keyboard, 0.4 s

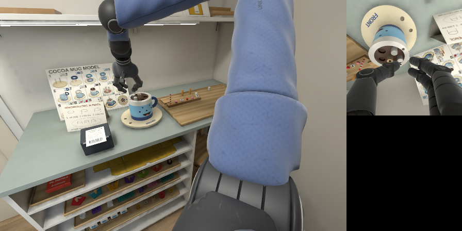R -229 289 729, -13 86 50, -99 -14 -1, 20, tips 0 -22 177, 15 21 178, -15 21 178. Base. Head -60 32. Camera 492, 0 53 85, 100 0 0

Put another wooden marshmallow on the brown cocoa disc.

> r2 s2 B 4 -7 -0.4
